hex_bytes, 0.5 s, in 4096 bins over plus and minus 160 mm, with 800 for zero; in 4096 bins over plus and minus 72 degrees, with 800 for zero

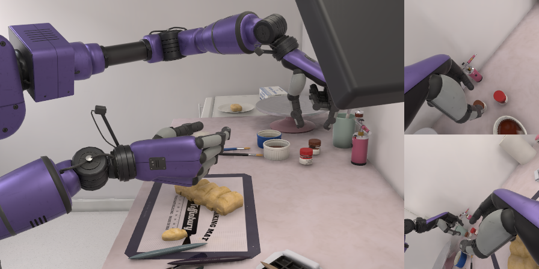R 3 328 997, 56 -3 83, 83 4 -55, 37, tips 26 38 218, 27 126 219, 11 76 130, -17 70 115, -38 68 104. L 345 384 1191, 0 100 -2, -91 1 42, 35, tips 26 -39 218, 26 -125 219, 11 -76 130, -17 -70 115, -37 -68 105. Camera 506, -2 32 95, 100 6 0

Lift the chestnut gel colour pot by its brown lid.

8007FF801800800800C6E8008008008008008008008008008008008008008008006E77D297D80B7FE76ACB8800800800800800800800800800800800800800800800
